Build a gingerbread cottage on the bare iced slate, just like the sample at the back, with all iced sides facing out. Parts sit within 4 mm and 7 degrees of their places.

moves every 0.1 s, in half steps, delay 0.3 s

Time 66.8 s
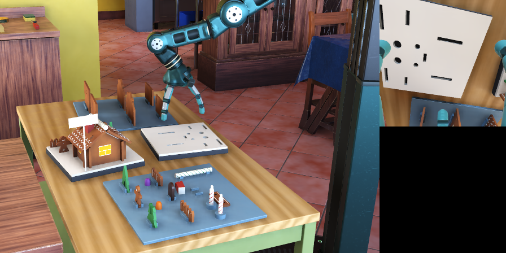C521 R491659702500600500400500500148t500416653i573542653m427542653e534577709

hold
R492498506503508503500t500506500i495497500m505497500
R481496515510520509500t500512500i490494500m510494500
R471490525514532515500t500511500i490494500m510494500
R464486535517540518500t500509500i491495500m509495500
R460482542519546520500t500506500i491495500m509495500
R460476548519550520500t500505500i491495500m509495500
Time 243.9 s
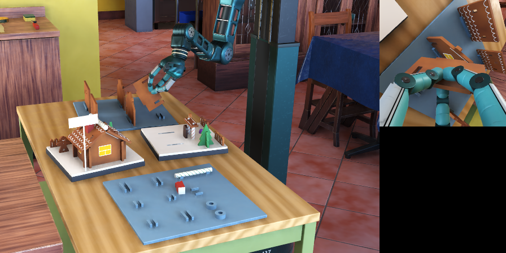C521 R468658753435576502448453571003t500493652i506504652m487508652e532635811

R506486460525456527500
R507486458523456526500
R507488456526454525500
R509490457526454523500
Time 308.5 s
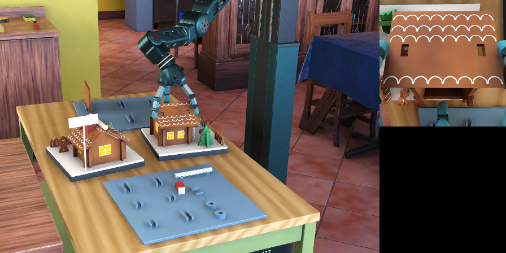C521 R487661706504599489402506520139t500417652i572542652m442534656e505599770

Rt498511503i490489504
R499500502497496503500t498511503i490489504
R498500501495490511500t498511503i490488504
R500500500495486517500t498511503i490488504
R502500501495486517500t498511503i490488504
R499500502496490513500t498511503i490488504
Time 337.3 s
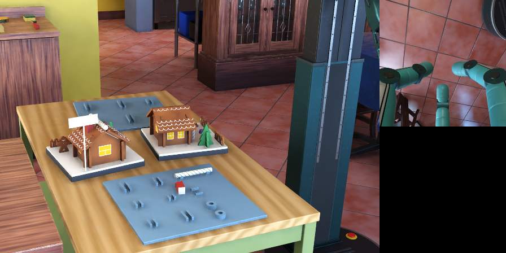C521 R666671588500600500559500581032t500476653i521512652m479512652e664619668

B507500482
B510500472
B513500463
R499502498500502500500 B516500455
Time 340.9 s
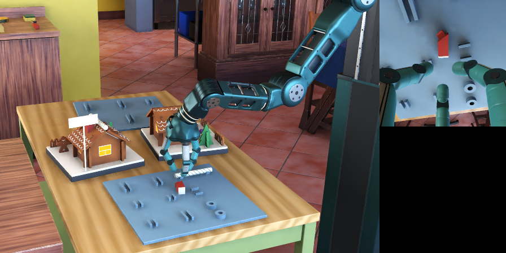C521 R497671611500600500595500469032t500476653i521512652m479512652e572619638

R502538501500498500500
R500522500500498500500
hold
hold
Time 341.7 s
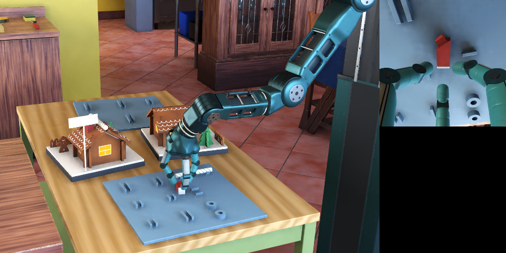C521 R498681611500600500596500472032t500476653i521512652m479512652e572619638

R501526498
R500514500
R500504500
hold
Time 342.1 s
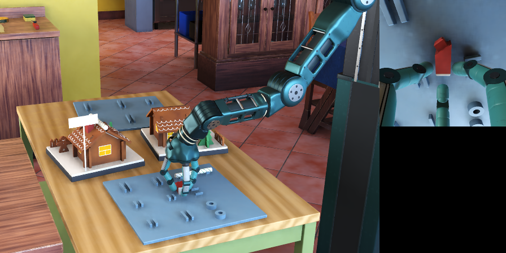C521 R498687611501600500596500472032t500476653i521512652m479512652e571618638

hold
Rt500506499i496498500m504498500
hold
Rt500505500i496498500
Rt500504500i496498500m504498500
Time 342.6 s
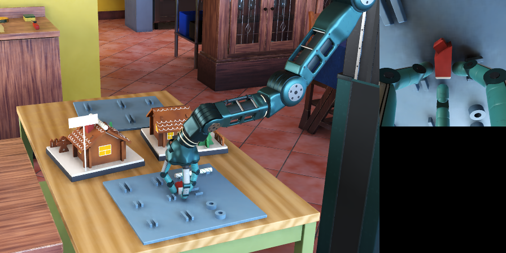C521 R498689611500600500596500472032t500476653i521512652m479512652e571618638

Rt500499500i500500499m504498500
Rt500502499i496498498m503498499
Rt500504498i494496497m504498498
Ri494497498
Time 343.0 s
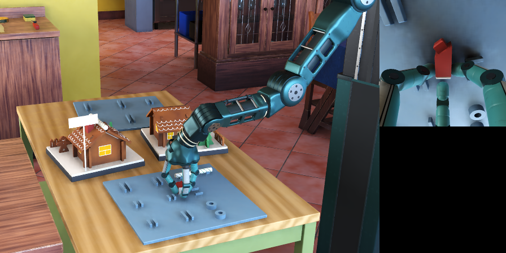C521 R498689611500600500596500472022t500481653i518510653m484509652e571618638

R501490498494500500500t500505498
R504470495485504500500
R513456485473508498500
R525450468458512495500
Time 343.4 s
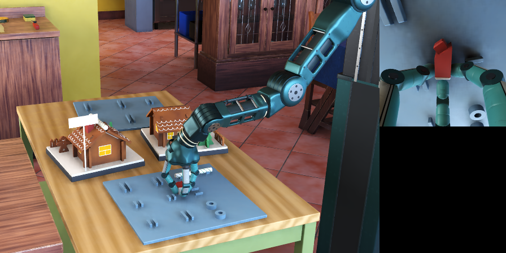C521 R498688611500600499596500472018t500481652i517510652m487507651e571618638

R536454452449516495500
R541462441445516494500
R545476434444516493500
R546488431443516495500
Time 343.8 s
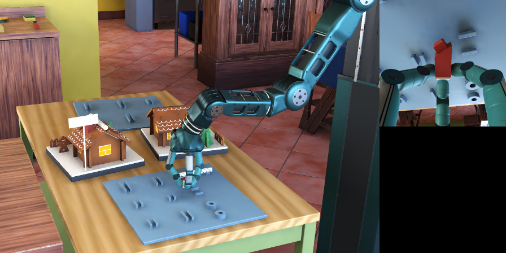C521 R502679605501597475594491466018t500482652i517510652m488507650e576623642

R545500434443516495500
R540508445445516494500
R529514461453514496500
R515514478465510498500
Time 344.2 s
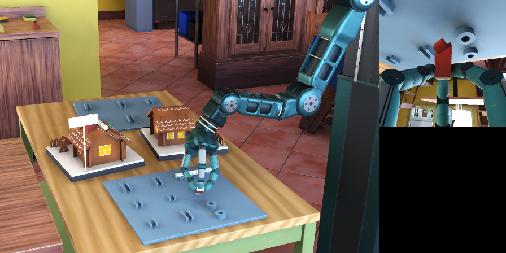C521 R511674589498578437589472463018t500482652i517510652m488507650e586630648

R507512490478506497500
hold
hold
hold
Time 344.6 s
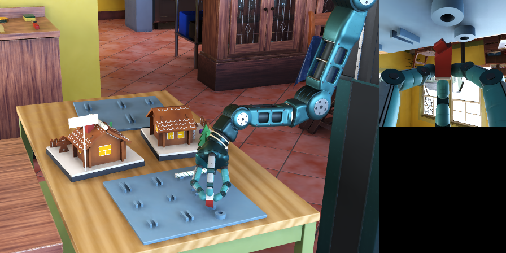C521 R517676581493555417584458466018t500482652i517510652m488507650e594634652

R501512504502502501500
R501522511504504499500
R502516513511502499500
R501506511519500500500
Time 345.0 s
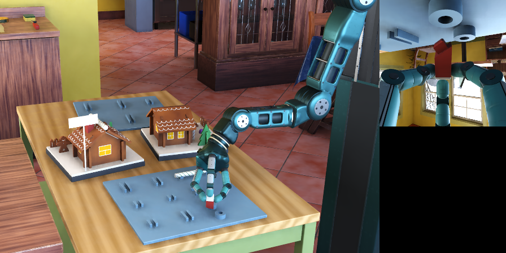C521 R517676581493553415584457466018t500482652i517510652m488507650e595634652

R500498506528500498500
R501494504534500498500
R499494502537500497500
R499496502539500497500
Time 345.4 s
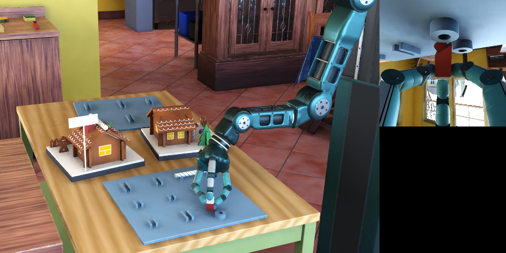C521 R517679583492562422583461461018t500482652i517510652m488507650e595634652

R501498504539500495500
R501500504539500495500
R499500504539500497500
R501500504539500497500
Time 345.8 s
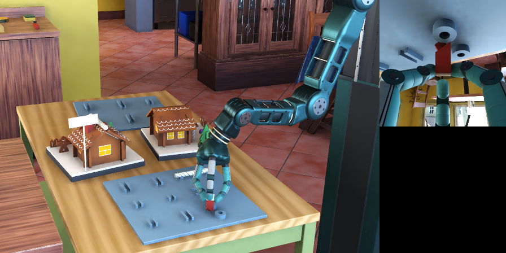C521 R517679585494581442582471451018t500482652i517510652m488507650e591632647

R501500504539500497500
R501502504537500497500
R501504504537500497500
R499504502535500496500
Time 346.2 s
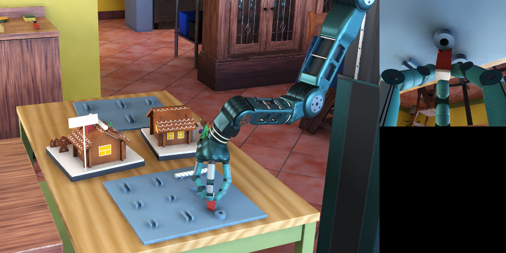C521 R517679587496595468581484444017t500482652i516509652m488507650e586627638

R500492500526500498500
R499480498515500498500
R494476494502508499500
R486482490490518499500
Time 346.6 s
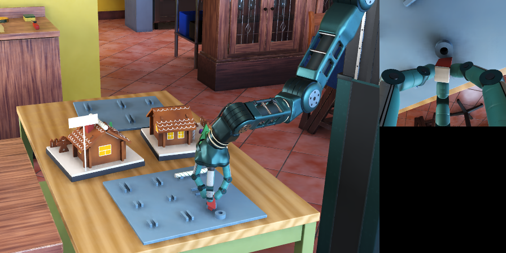C521 R517680588499600493581497441017t500482652i516509652m488507650e581620628

R476488489479530500500
R467492486473540500500
R459492491471546499500
R454490499471550497500
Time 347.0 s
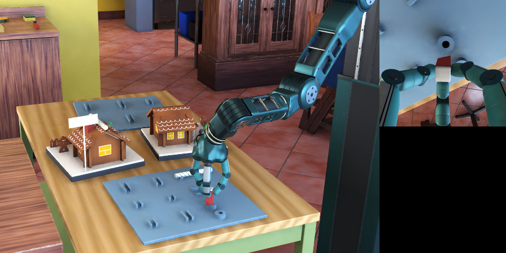C521 R515676586499600492575495434018t500482652i517510652m488507650e578616625

R451486508471552497500
R449484516471552499500
R446482525473552500500
R446480534473552498500
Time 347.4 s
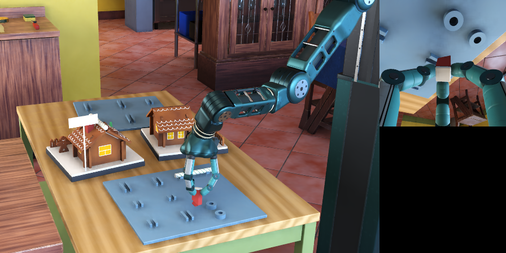C521 R506674585493596472547478414018t500482652i517510653m488507650e571612626

R445480542475552499500
R443478549475552499500
R443476558476552497500
R445476565478554497500
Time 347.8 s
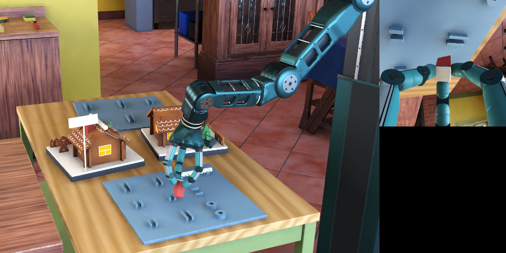C521 R494670590479588458511459409018t500482652i517510653m488507650e565610631

R447476571478554497500
R449478578478554495500
R449478585478554495500
R451478590481554494500
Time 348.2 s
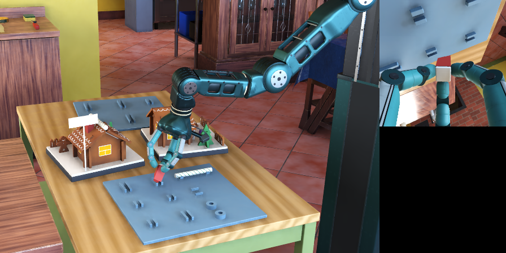C521 R481664603462581455475444421018t500482652i517510653m488507650e560609639

R457478593481554494500
R460478596481554494500
R466482598481552492500
R467482599481552492500
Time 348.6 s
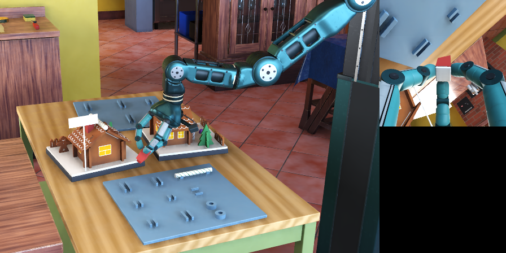C521 R469659623448576461444435448018t500482652i517510653m488507650e555607649

R471482602481554492500
R476484604482552490500
R483486604482552490500
R487488605480554490500
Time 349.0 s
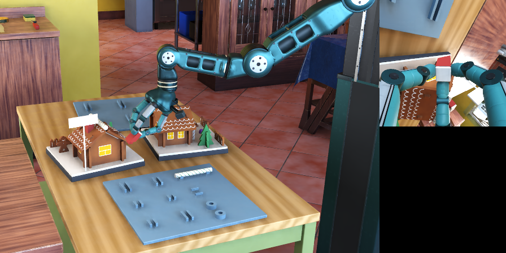C521 R462655645438574474427434485018t500482652i517510653m488507650e551604659

R493488605481554488500
R497488604481552488500
R503492599479552487500
R508492597479554485500
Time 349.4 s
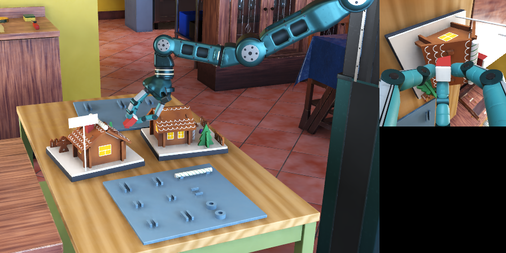C521 R458652669437577489424441526018t500482652i517510653m488507650e547599671

R514492590480552483500
R522492584479552485500
R530492578478552485500
R536494572476550482500
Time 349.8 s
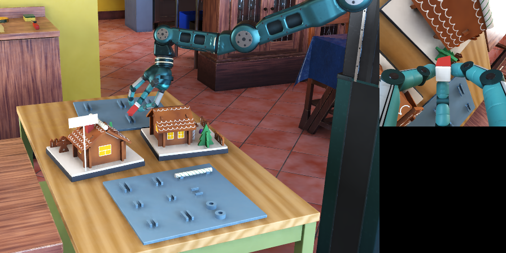C521 R459651691443582501436455563018t500482652i517510653m488507650e545591683

R539494562476550482500
R542498555476550482500
R542498548475548480500
R544498541473546479500
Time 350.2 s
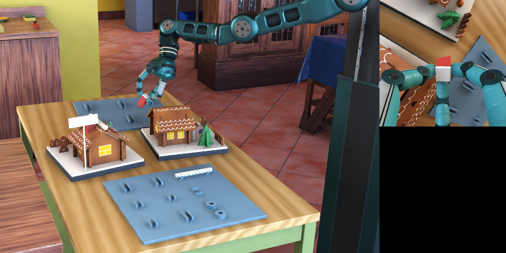C521 R467649708456590506462476589018t500482652i517510653m488507650e546585694

R542498532474546482500
R543502524476542482500
R536500513479532485500t500503499i494496497
R528500504484522491500
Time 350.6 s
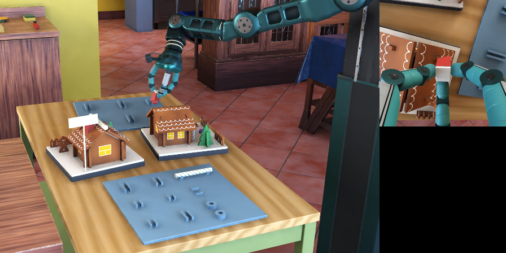C521 R477649718472596501496498600018t500482652i517510653m488507650e549584702

R515500498491512495500
hold
R500500500
hold
